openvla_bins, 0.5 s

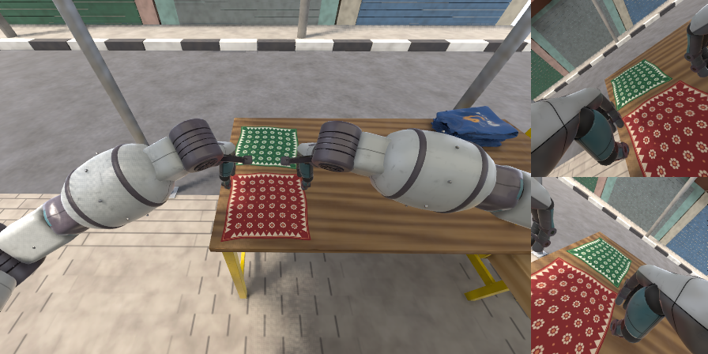R 120 5 653, 0 67 74, 0 -74 67, 31, tips 21 32 153, 29 84 154, 6 84 154. L -116 1 652, -1 67 74, 0 74 -67, 32, tips 21 -32 153, 30 -84 154, 6 -84 155. Base. Head 0 48. Camera 1415, 0 -67 -74

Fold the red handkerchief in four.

130 165 161 128 128 128 68 128 128 128 128 128 128 128 128 128 137 166 163 128 129 128 69 128 128 128 128 128 128 128 128 128 128 128 128 128 128
